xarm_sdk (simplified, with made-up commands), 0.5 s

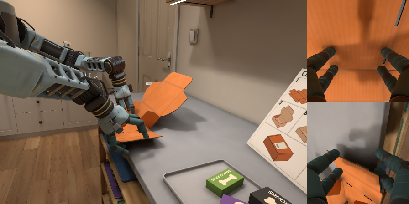R 434 -260 42, 61 7 -79, -79 1 -61, 58, tips 18 -38 131, 19 37 131, -19 37 131, -19 -36 131. L 502 48 21, 23 -1 -97, 2 100 0, 74, tips 18 46 130, 19 -45 130, -19 -44 132, -19 44 132. Base. Camera 261 -812 335, 38 88 -28, 92 -38 3
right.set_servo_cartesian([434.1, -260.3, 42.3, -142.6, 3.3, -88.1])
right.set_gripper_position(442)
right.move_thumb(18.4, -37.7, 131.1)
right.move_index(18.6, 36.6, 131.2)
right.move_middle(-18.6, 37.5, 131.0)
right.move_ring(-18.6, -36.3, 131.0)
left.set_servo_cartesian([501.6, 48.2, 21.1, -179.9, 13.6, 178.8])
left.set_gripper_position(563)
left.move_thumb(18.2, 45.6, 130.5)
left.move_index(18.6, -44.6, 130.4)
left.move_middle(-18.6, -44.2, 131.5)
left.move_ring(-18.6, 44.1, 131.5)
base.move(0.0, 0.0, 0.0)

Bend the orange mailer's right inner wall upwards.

right.set_servo_cartesian([438.8, -229.6, 102.2, -141.4, 25.9, -71.6])
right.set_gripper_position(393)
right.move_thumb(18.4, -34.0, 130.7)
right.move_index(18.6, 34.1, 130.8)
right.move_middle(-18.6, 40.0, 131.2)
right.move_ring(-18.6, -39.1, 131.0)
left.set_servo_cartesian([501.5, 48.5, 13.0, -180.1, 13.8, 178.7])
left.set_gripper_position(561)
left.move_thumb(19.0, 44.8, 131.0)
left.move_index(18.6, -45.0, 131.1)
left.move_middle(-18.6, -44.0, 131.5)
left.move_ring(-18.6, 43.9, 131.5)
base.move(0.1, 0.0, 0.0)
